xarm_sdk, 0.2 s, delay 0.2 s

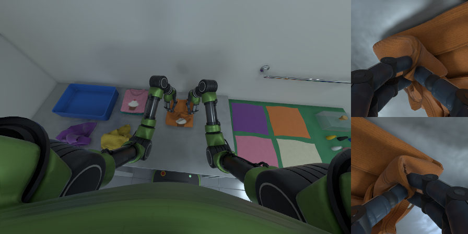R 514 -58 83, -34 9 -94, -76 -61 22, 0, tips 0 -9 145, 12 5 147, -12 3 147. L 520 71 83, -34 -8 -94, 75 -62 -22, 0, tips 0 13 145, 12 -5 147, -12 -3 147. Base. Head 5 62. Camera 98 6 784, 46 4 -88, 9 -100 0
right.set_servo_cartesian([514.0, -58.0, 83.5, 166.7, 16.0, -55.3])
right.set_gripper_position(0)
right.move_thumb(0.0, -9.1, 144.9)
right.move_index(11.5, 4.7, 146.7)
right.move_middle(-11.5, 3.0, 147.1)
left.set_servo_cartesian([519.6, 71.3, 83.2, -166.9, 15.8, 54.0])
left.set_gripper_position(0)
left.move_thumb(0.0, 12.5, 145.4)
left.move_index(11.5, -5.0, 146.9)
left.move_middle(-11.5, -2.7, 147.4)
base.move(0.0, 0.0, 0.0)
head.move(5.1, 62.0)

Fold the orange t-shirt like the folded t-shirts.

right.set_servo_cartesian([528.9, -58.3, 103.6, 166.7, 16.0, -55.3])
right.move_thumb(0.0, 7.5, 136.6)
right.move_index(11.5, -8.7, 139.8)
right.move_middle(-11.5, -11.5, 139.8)
left.set_servo_cartesian([534.6, 71.0, 104.1, -166.8, 15.8, 54.0])
left.move_thumb(0.0, -4.5, 137.7)
left.move_index(11.5, 7.8, 140.7)
left.move_middle(-11.5, 12.2, 139.9)
base.move(0.2, 0.0, 0.0)
